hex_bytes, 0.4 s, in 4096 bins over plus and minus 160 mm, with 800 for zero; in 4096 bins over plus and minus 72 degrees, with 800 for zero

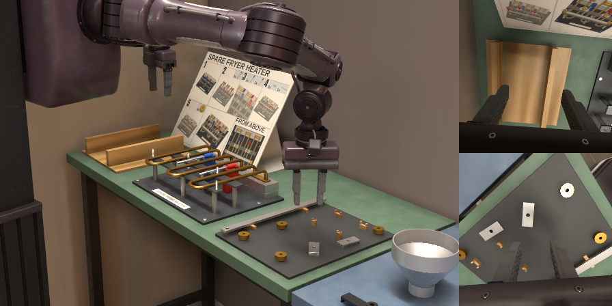R 168 582 1383, 0 100 0, -100 0 -5, 38. L -201 509 2025, 0 100 0, 60 0 -80, 70. Base. Camera 702, 0 33 94, 100 0 0

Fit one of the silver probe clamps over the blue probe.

90775EA4D8098068F9A8B8078008048008008005E2800800800
